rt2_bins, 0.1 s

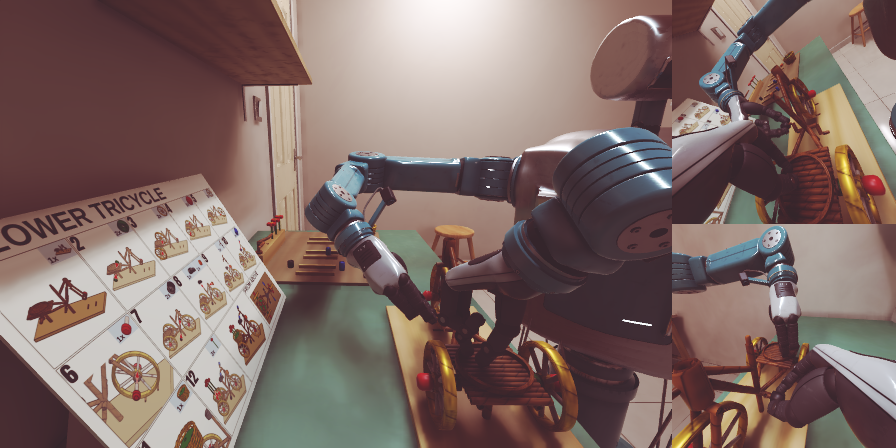R 539 -180 881, -45 50 -74, 74 67 0, 3, tips 16 34 124, 16 59 125, 7 45 63. L 593 -93 891, 0 -1 -100, 29 96 -1, 0, tips 16 -37 124, 16 -56 125, 6 -43 74. Base. Camera 923 10 1121, -69 -67 -25, -69 72 -1

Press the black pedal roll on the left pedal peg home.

0 128 128 128 128 128 128 255 128 128 128 128 128 128 128 128 128 128 128 128 128 128 128 220 127 128 128 128 128 128 128 128 128 128 128 128
